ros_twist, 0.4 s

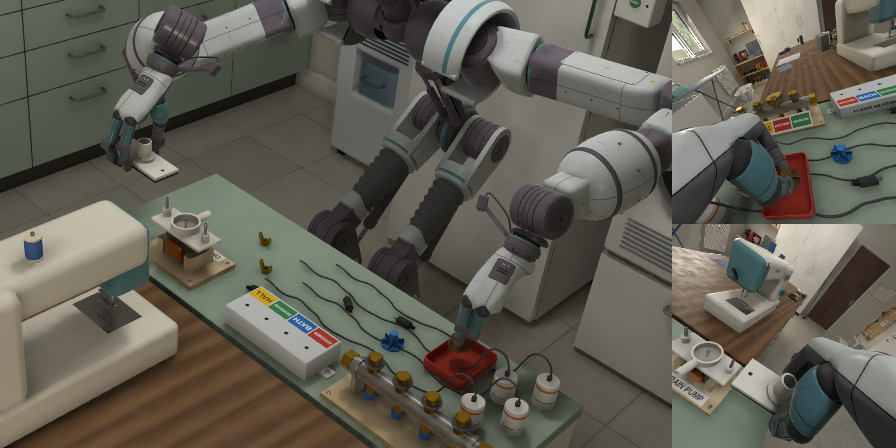R 803 -72 150, 3 0 -100, 100 6 3, 52, tips 22 22 153, 29 94 155, 6 94 155. L 642 634 69, 6 -16 -98, -95 -31 -1, 1, tips 22 -43 152, 24 -74 155, 9 -56 79. Base. Camera 1898 1350 1211, -64 -53 -55, -68 72 10

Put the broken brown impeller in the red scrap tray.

right_twist: {linear: {x: 0.000, y: 0.000, z: 0.000}, angular: {x: 0.00, y: 0.00, z: 0.00}}
right_gripper: {position: 0.038}
right_thumb: {thumb_x: 0.000, thumb_y: 0.000, thumb_z: 0.000}
right_index: {index_x: 0.000, index_y: 0.000, index_z: 0.000}
right_middle: {middle_x: 0.000, middle_y: 0.000, middle_z: 0.000}
left_twist: {linear: {x: 0.000, y: 0.001, z: -0.063}, angular: {x: 0.00, y: 0.00, z: 0.00}}
left_gripper: {position: 0.000}
left_thumb: {thumb_x: 0.000, thumb_y: 0.000, thumb_z: 0.000}
left_index: {index_x: 0.000, index_y: 0.000, index_z: 0.000}
left_middle: {middle_x: 0.000, middle_y: 0.000, middle_z: 0.000}
cmd_vel: {linear: {x: 0.000, y: 0.000}, angular: {z: 0.000}}
